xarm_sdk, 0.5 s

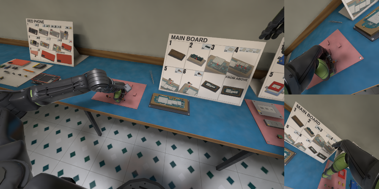R 533 -253 326, 0 0 -100, 100 0 0, 96, tips 15 -12 123, 21 106 124, 4 106 125, -13 107 122, -28 104 102. L 467 241 9, 0 0 -100, -100 0 0, 1, tips 18 -34 106, 18 -57 108, 7 -44 70, -10 -40 62, -21 -40 56. Base. Head 16 44. Camera 100 23 443, 69 20 -70, 27 -96 0
right.set_servo_cartesian([533.3, -253.4, 326.0, -179.9, 0.0, 90.0])
right.set_gripper_position(850)
right.move_thumb(14.9, -11.9, 123.1)
right.move_index(21.1, 105.6, 124.2)
right.move_middle(3.9, 106.2, 125.3)
right.move_ring(-12.6, 106.7, 121.6)
right.move_little(-28.2, 104.3, 102.2)
left.set_servo_cartesian([466.7, 241.2, 9.3, -179.8, -0.2, -90.2])
left.set_gripper_position(7)
left.move_thumb(17.5, -34.5, 105.6)
left.move_index(18.5, -57.0, 107.6)
left.move_middle(6.8, -43.6, 69.9)
left.move_ring(-9.8, -40.2, 61.9)
left.move_little(-20.9, -39.6, 55.8)
base.move(0.0, 0.0, 0.0)
head.move(15.9, 44.1)

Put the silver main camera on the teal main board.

right.set_servo_cartesian([533.2, -253.2, 326.1, -179.9, 0.0, 90.0])
left.set_servo_cartesian([467.0, 241.3, 19.5, -179.8, -0.2, -90.2])
left.set_gripper_position(0)
left.move_thumb(17.6, -36.6, 104.3)
left.move_index(18.8, -53.6, 105.8)
left.move_middle(6.8, -43.6, 64.5)
left.move_ring(-9.7, -41.1, 57.8)
left.move_little(-21.0, -40.2, 52.8)
base.move(0.0, -0.1, 0.0)
